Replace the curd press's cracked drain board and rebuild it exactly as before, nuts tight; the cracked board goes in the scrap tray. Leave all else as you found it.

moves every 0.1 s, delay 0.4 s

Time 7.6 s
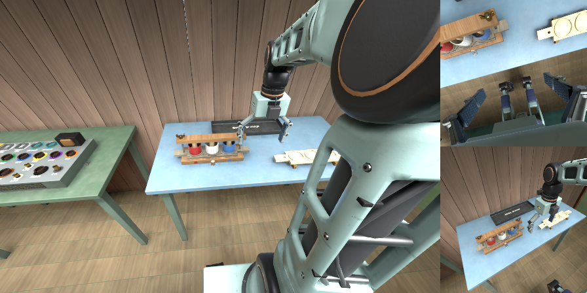C542 R537592363500600500600500509138e533501278

hold
R500498500
R500492500e500492500
R500484500e500483500
R500477500e500478500
R500473500e500478499
R500474500e500478499
R500479500e500479500
R500481500e500480500
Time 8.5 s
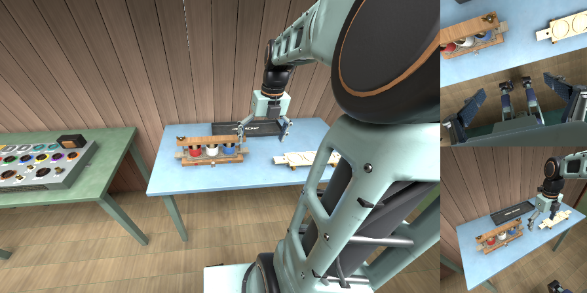C542 R537592363500600500600500509138e533503278

R500481500e500480500
R500480500e500480500
R500482500e500480501
R500487500e500480502
R500494500
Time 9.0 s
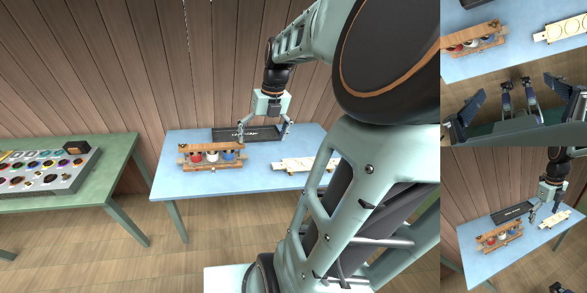C542 R537590363500600500600500509138e533501277

hold
hold
hold
hold
hold
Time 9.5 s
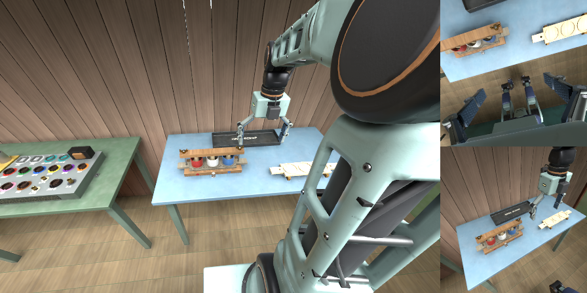C542 R537592363500600500600500509138e533501278

B506497500
B517492500
B530485500
B540480500
B548476500
B553474500
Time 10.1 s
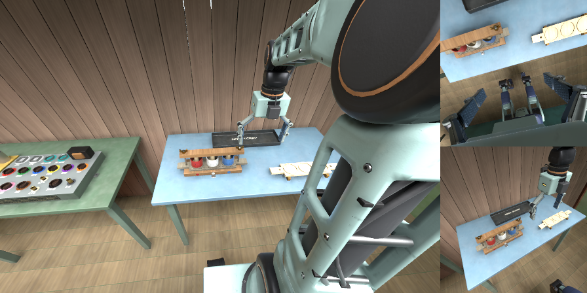C542 R537592363500600500600500509138e533501277

B555473500
B555473500
B552475499
B546478499
B537482500
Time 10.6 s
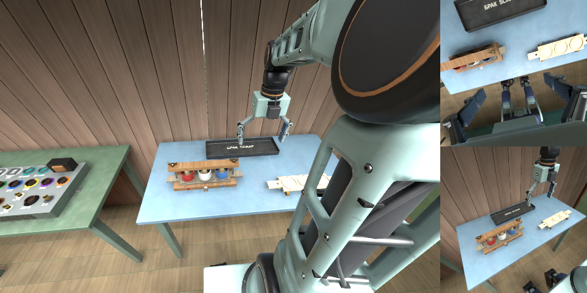C542 R537592363500600500600500509138e532501274

B526487500
B514493500
hold
hold
hold
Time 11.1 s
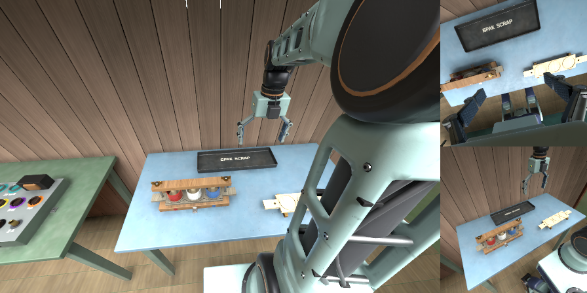C542 R537592362499600500600501509138e532502276

hold
hold
hold
R499497500500498500500
R497496499500494500460
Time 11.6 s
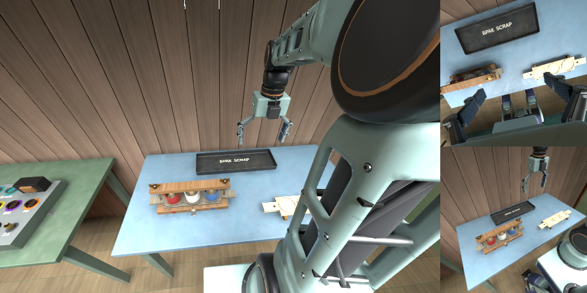C542 R537592363500600500600500509138e533501278

R489503498500483500460
R482513496500470500460
R476521495500461500460
R472526494500455500460
R471529494500451500460
R471529494500451500460
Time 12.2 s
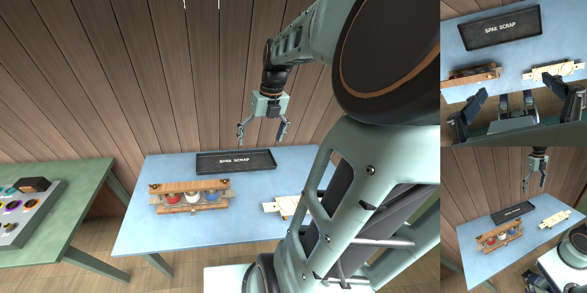C542 R534593362500600500596500527120e533501277

R470529494500451500471
R471529494500451500500
R471529494500451500500
R472529494500452501500
R477529495500461501500
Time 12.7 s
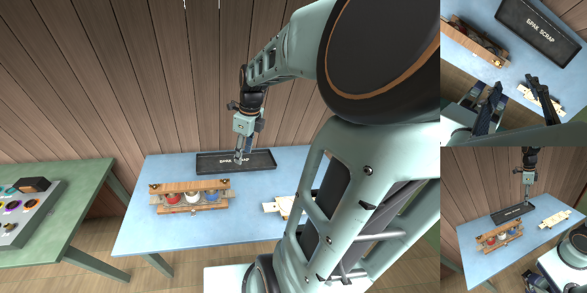C542 R521606359500600500550500587055e531502279

R482529496500470501500
R490521498500484500500
R497512499500494500500
hold
R500501500
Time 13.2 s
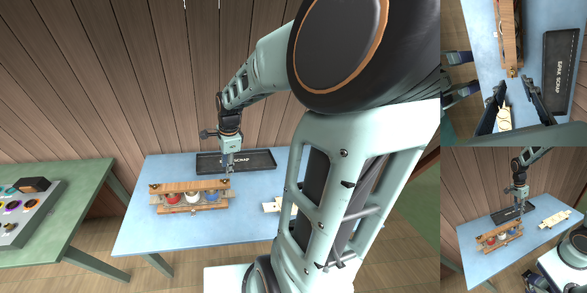C542 R505623355500600500462500592041e528504288

hold
hold
hold
R501501499
R502504499
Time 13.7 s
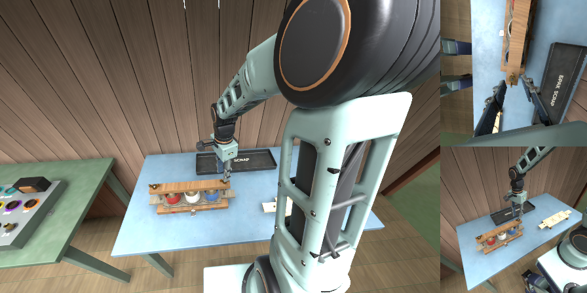C542 R504628355500600500453500588041e527505290

R503511498
R504517498500501500500
R502520499
R501518500
R500513500
R500507500
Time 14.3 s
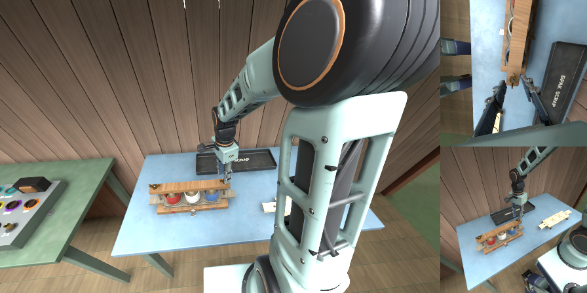C542 R505632354500600500453500588041e527505292

hold
hold
R500500500500500500460
hold
hold
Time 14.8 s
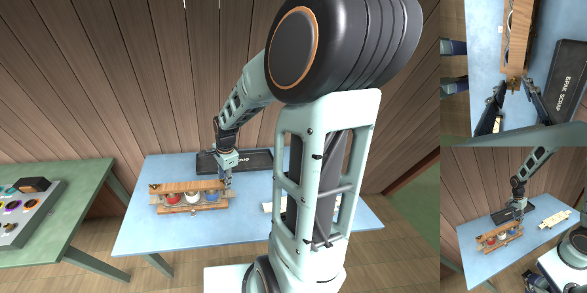C542 R505638354500600500454500589041e527507296

hold
hold
hold
R499500501500497500500
R499500501500484500500
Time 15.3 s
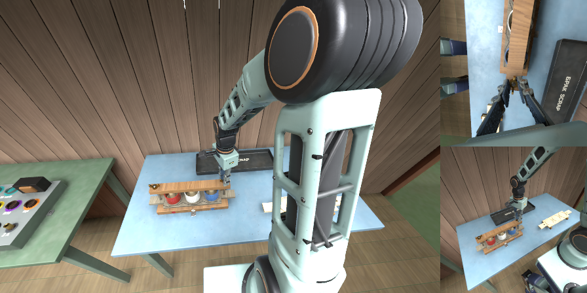C542 R505638354500600500454500589018e527507296

R499500501501469500500
R500500501500455501500
R500500501500447501500
R499500502500446501500
R499500502500451501500
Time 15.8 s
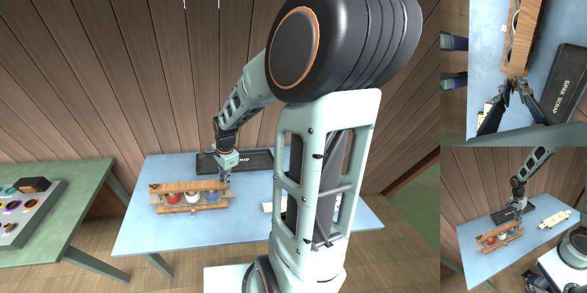C542 R505638354500600500437500578018e527507296

R499500502500471501500
R498500502500489501500
hold
hold
R500500500500500500500
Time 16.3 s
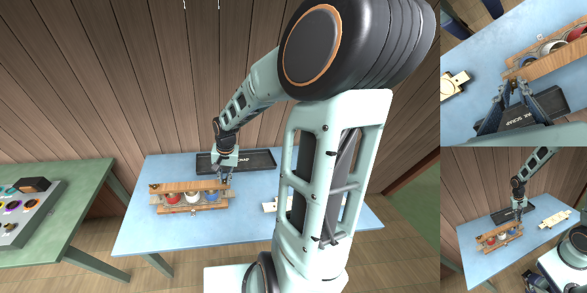C542 R505638354501600500400501506018e531507297

hold
hold
hold
R500500500500500500512
hold
hold
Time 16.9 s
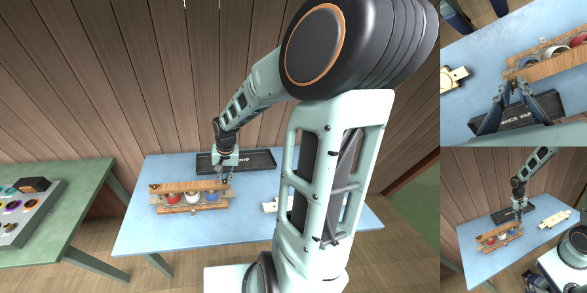C542 R505638354501600500400501505018e531507297

R500500500
R499499500
R499497501
R499491501500499501500
R502482498
R506482495500500500470
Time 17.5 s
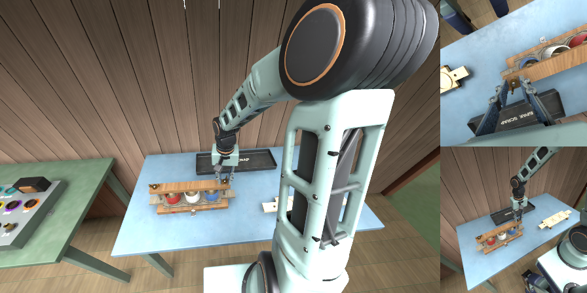C542 R505638354501600500400501505030e531507297

R512495490
R513507489500500500500
R508509493
R503507498
hold
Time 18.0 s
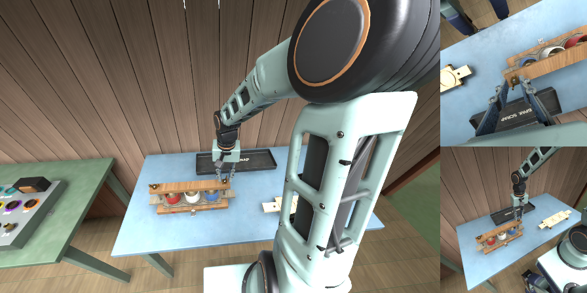C542 R506632353500600500400500504028e532505292

R500501500
hold
hold
R504500506500501500500
R507500512500503500500
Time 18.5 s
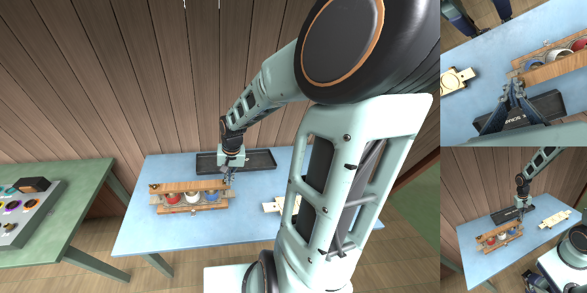C542 R510635350500600500400500504000e533505291

R505501519500504500500
R498500524500504500500
R485500522500505500500
R473500516501506500500
R467500502501506500500
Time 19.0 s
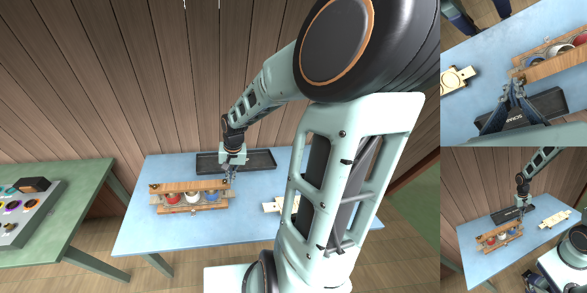C542 R511635353500600500400500507000e533505293

R468500486500506500500
R483500471500506500500
R499500466501506500500
R516500472500506500500
R529500482499506500500
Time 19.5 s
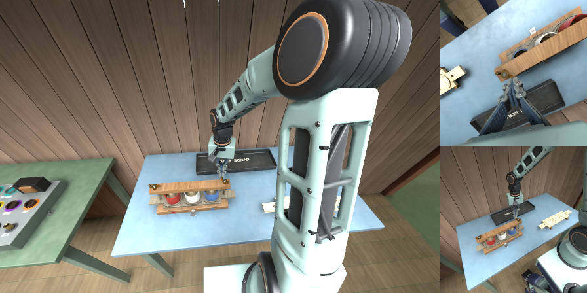C542 R501635360500600500401500517000e531509300

R533500499499506500500
R531500515500507500500
R518500529500507500500
R503500535500506500500
R485500531500506499500
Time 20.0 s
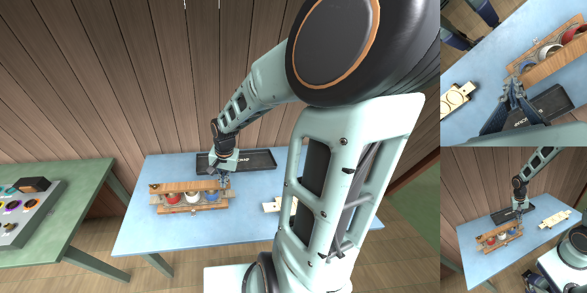C542 R507635348500600500404500529000e531504290

R471500519500506499500
R465500501501506500500
R469500484501506500500
R483499471501506500500
R497499466500506501500
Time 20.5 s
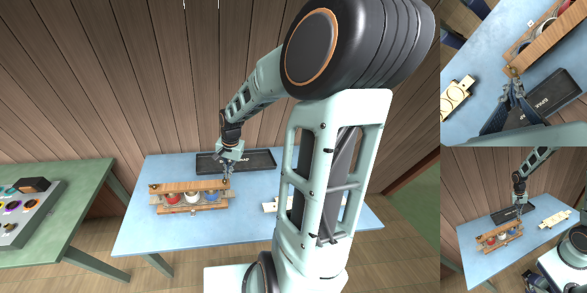C542 R506635361500600499408501540000e530508300

R516500472500506501500
R529500482500506500500
R534500498499506500500
R530500516499506500500
R518500530499506500500
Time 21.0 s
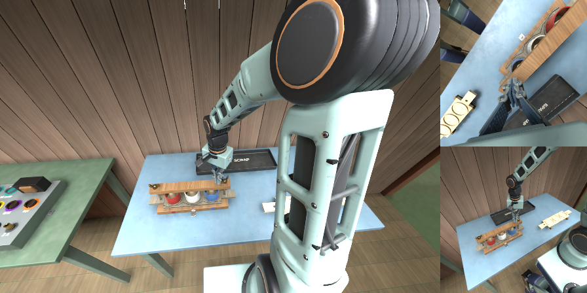C542 R501635349500600501413499550000e529505291

R502500535500506500500
R483500529500506499500
R470500519501506499500
R465500502501506500500
R470500483501506500500
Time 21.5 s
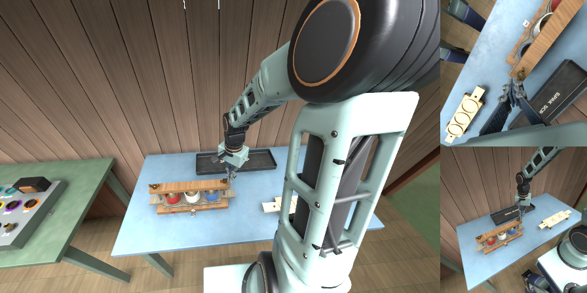C542 R511635357499600499420500559000e531506296

R483499470501506500500
R498499466500506500500
R517500471499507501500
R530500482500507501500
R534500500499506500500
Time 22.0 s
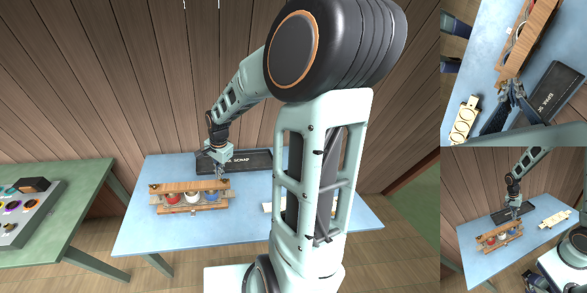C542 R498635357500600500426500567000e527508298

R530499517499506500500
R517500529499506499500
R502500534500506499500
R482500530501506500500
R470500520501506500500
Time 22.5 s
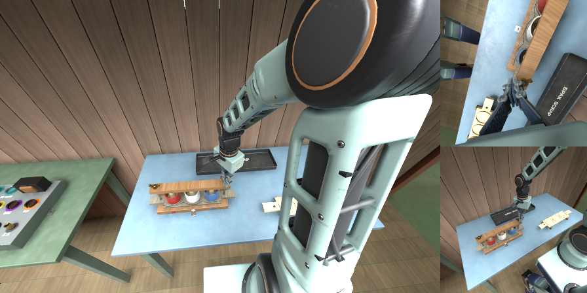C542 R509635349499600500434500575000e530504289

R466500499500506500500
R470500483501506500500
R483499470501506500500
R500499466500506500500
R518500472500506501500
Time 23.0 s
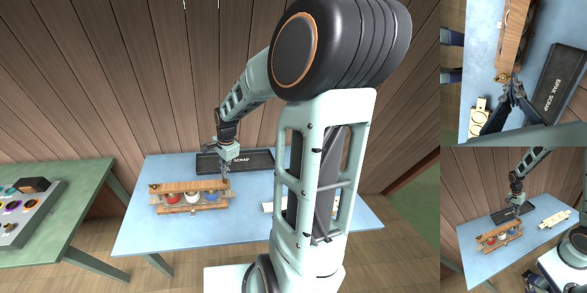C542 R502635361500600499445501583000e527508299

R530500482499506501500
R533500501499506500500
R529500517499506500500
R517500530500506499500
R501500535500506499500e495509525
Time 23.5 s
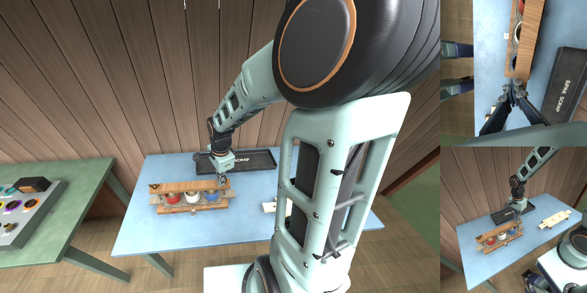C542 R504635347500600501454499589000e528504288

R482500528500506500500e489509521
R470500517501506500500e487507514
R469500501501506500500
R474499489501505500500
R485499483500504500500
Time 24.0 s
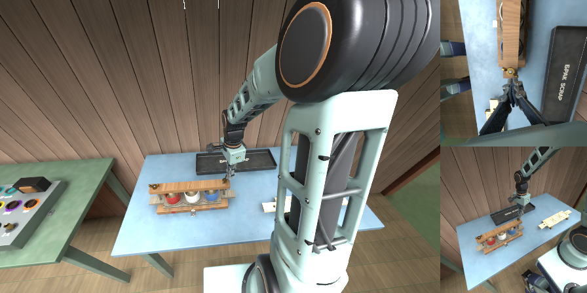C542 R509635360500600499464501593000e528507297

R494499484500503500500
R499497491
R501493497500501500540
R509489499500500500540
R516488499500500500540
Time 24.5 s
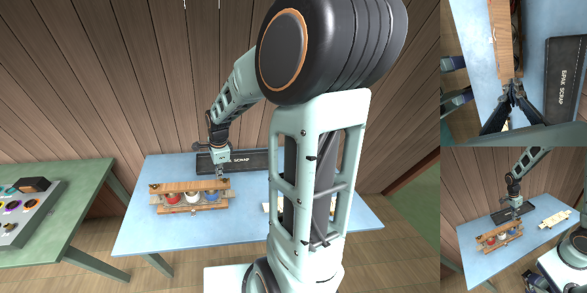C542 R499634357500600500472500596000e524507296

R516493497499500500537
R511497498
R505500500500500500500
hold
hold
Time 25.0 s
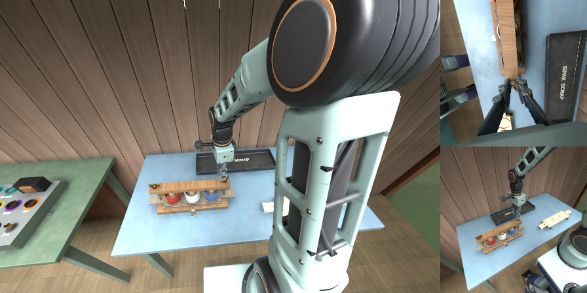C542 R503630354500600500473500596030e526505290

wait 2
R500502500500501500500
R500506500500503500500
R500512500500505500500
R501516500500506500500
R501515500500505500500
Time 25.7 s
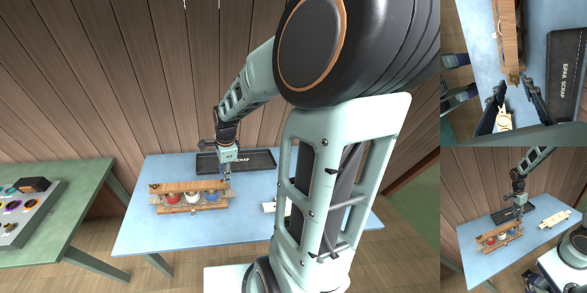C542 R505630354500600500473500596041e527505290

R500510500
hold
R500501499
R500500499500500500460
R500500500
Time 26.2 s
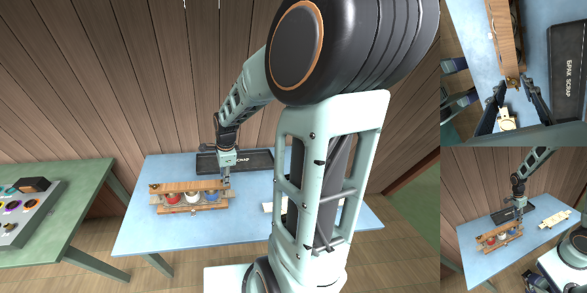C542 R505636354500600500482500598041e526506294

hold
hold
hold
hold
R500499501500496500500
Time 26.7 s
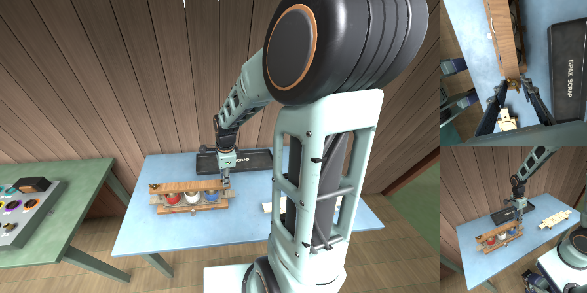C542 R505637354500600500482500598025e526506295

R500499501500478500500
R500499501500459500500
R500499501500450500500
R500499501500450500500
R500497502500462500500
